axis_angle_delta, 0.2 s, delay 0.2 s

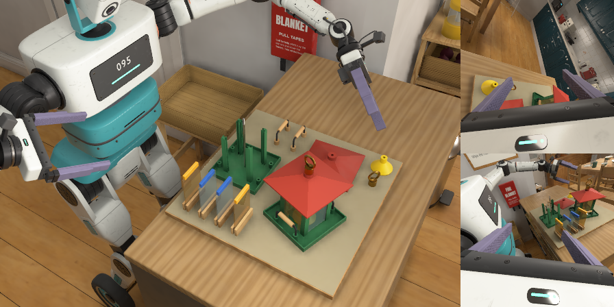R 256 -216 1144, 23 88 -41, 86 -38 -33, 128. L 721 286 1074, 72 -57 -40, -3 -60 80, 128. Base. Camera 1001 -635 1878, -45 54 -71, 80 60 -5

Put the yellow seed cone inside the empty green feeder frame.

right position: 0.0 0.0 0.0
left position: -1.5 2.7 -3.2; rotation: 0.92 0.00 -0.38 17.5
base: 0.0 0.0 0.0
